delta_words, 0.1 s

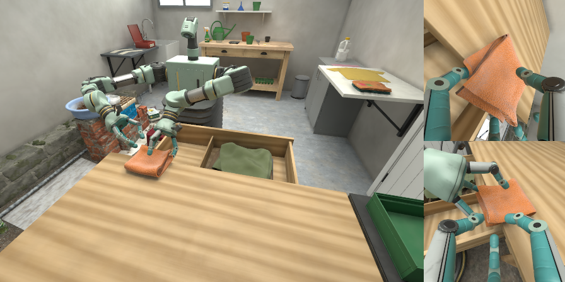R -310 452 654, 72 54 -44, -68 43 -59, 44, tips 0 -30 147, 26 15 147, -26 15 147. L -216 485 606, -27 66 -70, -23 -75 -62, 86, tips 0 51 147, 44 -25 147, -44 -26 147. Base. Camera 1358, 0 57 82, 100 -1 0

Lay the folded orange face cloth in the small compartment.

R left 5 up 2 away 5 tipaway 0 open 1t500500500i500500500m500500500 L left 1 up 3 away 1 tipaway 0 close 6t500498500i498501500m503502500
